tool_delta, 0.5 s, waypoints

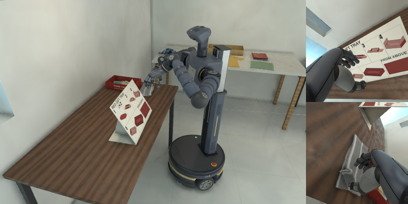R -14 865 1898, -35 93 7, -28 -3 -96, 44, tips 14 18 124, 21 76 126, 4 76 125, -13 77 122, -28 79 110. L -9 606 1264, -14 99 0, 99 14 2, 52, tips 15 -13 124, 21 -80 125, 4 -80 125, -13 -80 122, -28 -82 110. Base. Camera 1703, -1 50 87, 100 1 0

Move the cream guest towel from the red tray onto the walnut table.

R476535464504522501509t501496500i500505500m500504500r500504500l501505500 L500500500500500500501t500500500i500501500m500500500r500501500l500501500 B500500500
